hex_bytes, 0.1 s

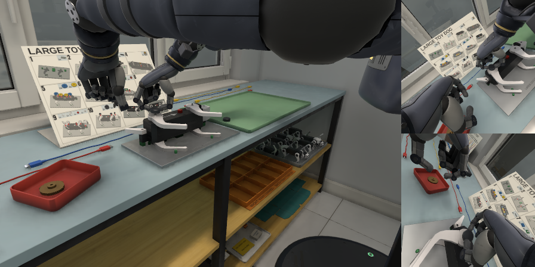R -123 203 667, 0 100 1, -100 0 -5, 12, tips 17 28 107, 17 65 108, 7 45 62, -10 43 56, -22 42 51. L -170 152 517, 14 99 9, 54 0 -84, 12, tips 18 -28 107, 18 -66 108, 7 -43 74, -10 -40 66, -21 -39 60. Base. Camera 1024, 1 37 93, 100 -2 0

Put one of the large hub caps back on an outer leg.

7FB7FF820800800800FFF800800800800800800800800800800800800800800800800800800800800800E06800800800800800800800800800800800800800800800800800800
